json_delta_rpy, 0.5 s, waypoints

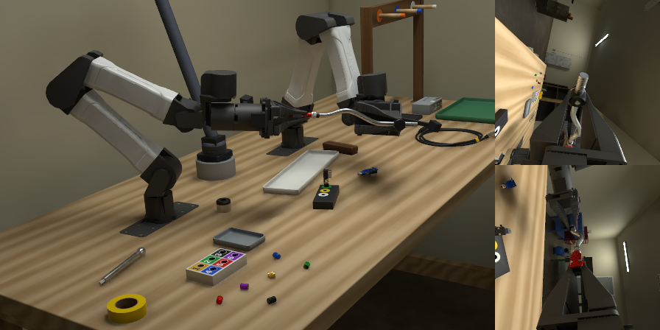R 309 -98 200, 82 57 -9, 3 12 99, 10. L 479 23 163, 37 -92 10, 3 12 99, 23. Camera 1006 -1376 544, -53 80 -29, 84 53 -7

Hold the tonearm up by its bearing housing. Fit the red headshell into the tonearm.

{"right": {"position": {"x": 1.1, "y": -0.9, "z": 1.2}, "rotation": {"roll": 0.2, "pitch": -0.4, "yaw": -0.4}, "grip": 0.58}, "left": {"position": {"x": -2.7, "y": -3.0, "z": 1.9}, "rotation": {"roll": -0.2, "pitch": -0.5, "yaw": -0.7}, "grip": 0.17}}
